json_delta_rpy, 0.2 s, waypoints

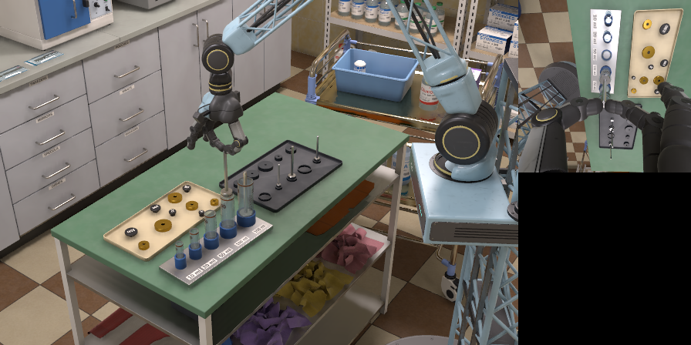R 681 -48 298, -3 2 -100, 80 -60 -3, 1, tips 0 -14 159, 30 98 175, 0 10 161, -30 97 175. Camera 464 1643 1300, 6 -84 -53, -100 -7 0

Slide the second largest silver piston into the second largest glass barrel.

{"arm": {"position": {"x": -0.5, "y": -0.5, "z": -18.7}, "rotation": {"roll": -0.9, "pitch": -1.6, "yaw": 0.0}, "grip": 0.00, "thumb": {"thumb_x": 0.0, "thumb_y": 21.0, "thumb_z": -16.0}, "index": {"index_x": 0.0, "index_y": -2.3, "index_z": 0.9}, "middle": {"middle_x": 0.0, "middle_y": -32.9, "middle_z": -27.1}, "ring": {"ring_x": 0.0, "ring_y": -1.7, "ring_z": 0.9}}}
